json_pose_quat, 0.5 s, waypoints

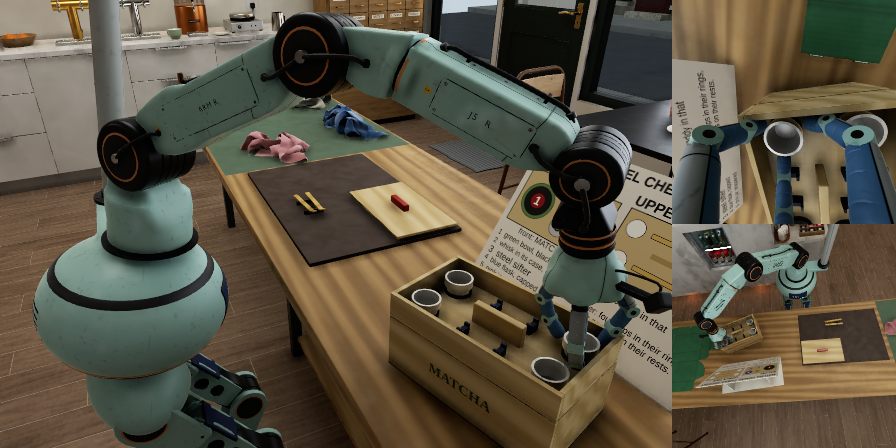R 436 -527 125, 15 -6 -99, -91 37 -16, 49, tips 0 -30 145, 29 17 146, -29 17 146. Base. Camera -55 -878 583, 34 82 -47, 92 -39 -2
{"arm": {"position": [0.436, -0.527, 0.125], "rotation": [0.045, -0.556, 0.827, -0.066], "gripper": 0.049, "thumb": [0.000, -0.030, 0.145], "index": [0.029, 0.017, 0.146], "middle": [-0.029, 0.017, 0.146]}, "base": [0.000, 0.000, 0.000]}

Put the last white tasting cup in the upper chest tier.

{"arm": {"position": [0.436, -0.526, 0.134], "gripper": 0.057, "thumb": [0.000, -0.041, 0.148]}}
